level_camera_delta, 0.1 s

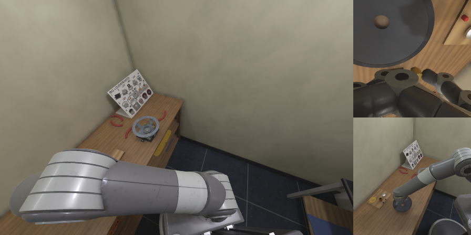R -511 730 187, -16 85 50, -94 -29 19, 12, tips 0 -12 164, 30 -53 60, 0 24 177, -30 -55 58. Base. Camera 864, 0 75 66, 100 0 0

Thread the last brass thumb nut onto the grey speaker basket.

R500500500500500500488t500502499i500500499m500497499r500500499 B461501460
